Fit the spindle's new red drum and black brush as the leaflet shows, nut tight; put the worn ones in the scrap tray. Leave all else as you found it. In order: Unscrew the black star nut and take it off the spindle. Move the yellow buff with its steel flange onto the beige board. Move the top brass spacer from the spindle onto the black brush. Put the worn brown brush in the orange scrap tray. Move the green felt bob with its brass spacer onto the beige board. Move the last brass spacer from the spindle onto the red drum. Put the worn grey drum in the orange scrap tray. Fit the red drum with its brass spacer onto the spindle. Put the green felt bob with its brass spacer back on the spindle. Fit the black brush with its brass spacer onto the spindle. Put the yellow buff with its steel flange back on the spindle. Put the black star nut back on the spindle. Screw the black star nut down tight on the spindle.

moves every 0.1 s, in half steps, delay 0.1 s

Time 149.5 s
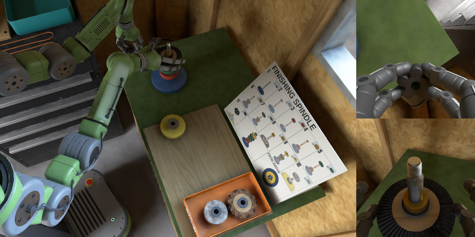C564 R496728429563550560569500427126t518429647i518571647m482561650r482439649e433702318 L454751453500600500405500531010t519513645i518487646m482478647r482523646e402700397

Rm500509497r500491498
Rr500494498
hold
hold
R488486486
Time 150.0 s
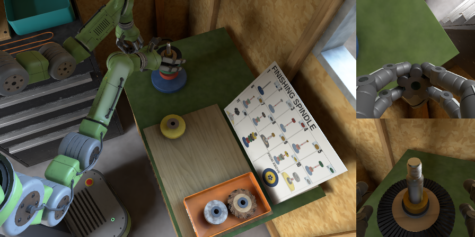C564 R496727429563550560569500427126t518429647i518571647m482570647r482430647e433702318 L454751453500600500405500531010t519513645i518487646m482478647r482523646e402700397

R475472472
R460456456
R450448443
R452458431499502498500
R466482418499506498500
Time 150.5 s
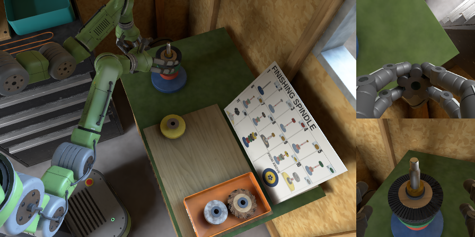C564 R487719420563550560569501428126t518429647i518571647m482570647r482430647e429704311 L454751453500600500405500531010t519513645i518487646m482478647r482523646e402700397

R485516403498510501500
R500542390498514501500
R510556382500516500500
R511560380500518500500e478520403
R512562377500518500500
